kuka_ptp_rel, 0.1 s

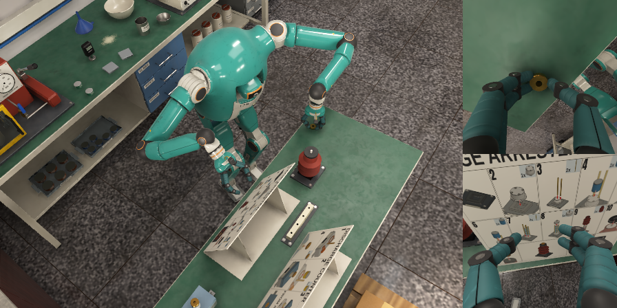R joints 19 71 21 133 -122 77 -56, 494 -366 195, 76 7 -65, 10 -100 1, 59, tips 0 -39 145, 12 38 147, -12 37 146. L joints 87 63 -73 123 80 -83 121, 404 157 20, 0 0 -100, -74 -67 0, 22, tips 0 20 146, 12 -19 147, -12 -19 147. Torso joints 425. Base. Camera 1122 -833 1531, -47 33 -82, 66 75 -8

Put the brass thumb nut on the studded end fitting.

R: GRIP(59.9)
L: GRIP(7.0)
